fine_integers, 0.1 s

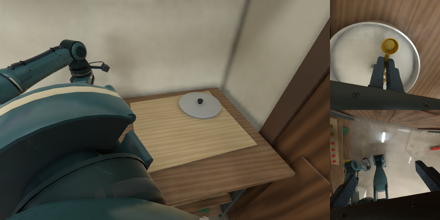R 338 -239 251, 0 0 -100, 1 -100 0, 110. L 110 656 111, -1 0 -100, -36 -93 1, 7. Base. Head 55 40. Camera 77 70 485, 43 63 -65, 82 -57 0
33791,-23854,25121,31374,119,-18,11000,10964,65584,11072,30856,-5689,-203,681,0,0,0,9668,7040

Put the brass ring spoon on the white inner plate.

33794,-23854,25120,31374,121,-17,11000,11101,67191,10373,30855,-5689,-194,0,-15,6,0,9661,7039
